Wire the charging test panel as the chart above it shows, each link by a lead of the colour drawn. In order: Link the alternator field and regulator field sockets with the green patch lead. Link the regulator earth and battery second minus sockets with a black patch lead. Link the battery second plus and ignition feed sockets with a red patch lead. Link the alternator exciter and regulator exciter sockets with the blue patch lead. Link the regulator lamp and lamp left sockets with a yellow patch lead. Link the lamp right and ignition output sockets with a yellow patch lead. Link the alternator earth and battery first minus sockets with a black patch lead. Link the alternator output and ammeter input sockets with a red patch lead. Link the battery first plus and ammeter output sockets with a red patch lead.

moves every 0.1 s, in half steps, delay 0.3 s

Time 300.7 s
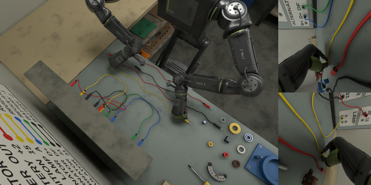C567 R449728400450576541435499424004t514534623i516561624m507545562r490543556l478542551e440648440 L552727308555566450566502575000t514462624i515439626m506456563r490458557l478459551e605660327

Rt501503501i500498501
Rt501504500i500497500m500501501
Rt501505500i500496500
Rt502504499i501497499l500500499
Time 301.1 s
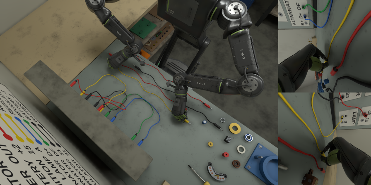C567 R449728400450576541435499424002t514534624i515561625m506543573r490540565l479539559e440648440 L552727308555567450566502575000t514462624i515439626m507455562r490457556l478458551e605660327

R500510506t502508497i501493497m500500497r500501498l500500498
Rt503510496i502491497r500500497l501500497
Rm500500497r500500497
Rm500500497r500500497l501501497
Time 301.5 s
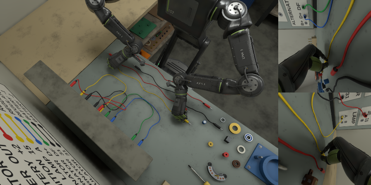C567 R449728399450576541435499424001t513535625i516560626m506544574r490540566l479539560e440648440 L552727308555567450566502575000t514462624i515439626m507455562r490457556l478458551e605660327

Rm500500497r500500497
hold
Rt502510497i502490497m500500497r500500497l500500498 Lt501490497i503516495
R502500506t502512496i502488496m500500497l500500498 L504498504t501488496i503518494
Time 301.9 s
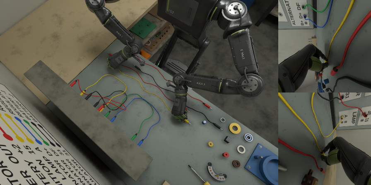C567 R448728399450576541435498424000t514537624i516559625m506544570r490540562l479539556e440648440 L552727308555567450566502575000t514462624i515439626m507455562r490457556l478458551e605660327

R502486506m500500497r500501497l500500498 L504484504t501487496
R506464506i502487495m500500497l500501498 L504462506i503518494
R512446505t501508498i501491497m500500497r500501498 L503446512t501489497i502513496
R510460505t501505499i501495499m500501498r500501499 L501458512t501492498i501508498m500500501
R504482504r499502500l500501500 Lm500500502r500500501l501501501
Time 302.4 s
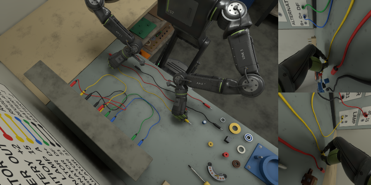C567 R449727400451576542435500424000t514537624i516559625m506544566r490540558l479540553e440647440 L552726308556567451566500575000t514463625i516441626m507455562r490457556l478458551e605659327

R500496502m500500501r499501501 Ll501501502
Rl500500501 Lm500501502r500500502
hold
hold
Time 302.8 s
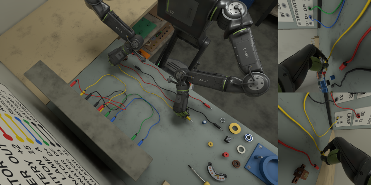C567 R450719400451577542435500424001t514536624i516560625m506545563r490542557l479541552e439643442 L552718310555567451566500575001t513464625i515441626m507455563r490457556l478458551e607656326

R515470511500498500500e500480500 L513470515e508482498
R529440518500492500500e500458504 L527442525
R539416524502482498500i501493498m500500501 L532422534t502491497i502510497
R541406524504474494500t501507498i501492497 L530414540t502489496i502511496
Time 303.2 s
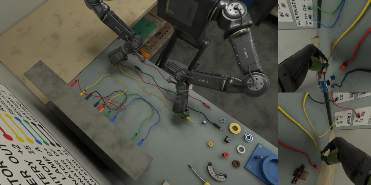C567 R450719400451576542435500424001t514536624i516560625m506544564r489542558l478541553e439643442 L552719310556567451566500575000t513464625i515441626m507456565r490457558l478459553e607656326

R531410520506470492500t501506498i501493498 L518412539500502498500t502488496i502512496m500499499r500500499l500500499
R519418511511468489500t501508498i501493498m500500499r500500499l501500499 L502418534500506498500t502487496i502513496r500500498l500499499
R506430500513468487500t501509497i501491497e495446564 L484428529500514498500t502485495i502514495m500499498
R496440494513468485500t501510497i501490497m500501498l500501499e494458572 L471436525498526498500t502484495i502516494e492464498
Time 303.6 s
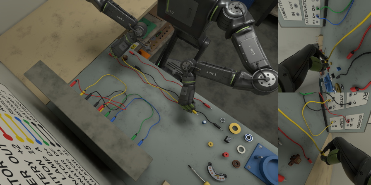C567 R457703404448577536445502416001t514536624i516559625m507544565r489542558l478541553e438632446 L558703317555567451566500575000t514464625i516441626m507456565r490457558l478459553e613650327

R487450487511468483500t501509497i501491497r500501499e494476574 L457442520500532498500t502486496i502514495r500499499l500500499
R477458481511468483500t501507498i501492498 L445446517500534500500t502491497i502509497
R469466474509470482500t502508497i502491497 L439452519500536500500t502492498i501508498m500500501r500500501l501500500
R465472472507470482500t502510497i502490496 L433458519500538500500t502490497m500501502l501501501
